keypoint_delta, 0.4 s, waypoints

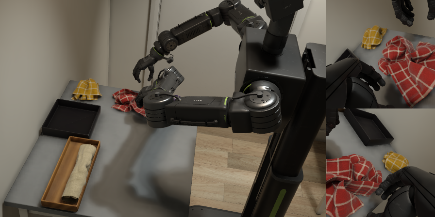R 26 1027 1455, 4 100 -2, -97 3 -25, 31, tips 13 18 104, 18 61 105, 3 62 105, -11 63 102, -23 64 92. L 48 1031 1284, 5 100 2, 92 -4 -38, 34, tips 13 -16 105, 17 -63 105, 3 -63 105, -11 -63 102, -23 -65 92. Base. Camera 1111, 7 63 77, 99 -11 0

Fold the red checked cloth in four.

R495512486480503508507497475t500499500i500500500m500501500r500498500l500498500 L503511514487502510494497504t500499500i500501500m500500500r500500500l500500500
